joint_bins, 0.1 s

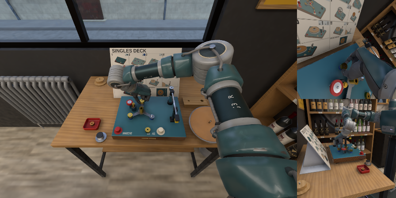R joints 101 22 -113 90 -101 102 -37, 565 -105 884, 0 0 -100, 22 -97 0, 10, tips 15 29 124, 15 64 125, 7 45 63, -10 43 56, -22 42 51. Torso joints 622. Base. Camera 132 -23 1345, 68 -18 -71, -26 -97 0

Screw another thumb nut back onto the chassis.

130 119 119 106 156 132 154 0 128 128 128 128 128 128 128 128 128 128 128 128 128 128 128 127 128 128 128
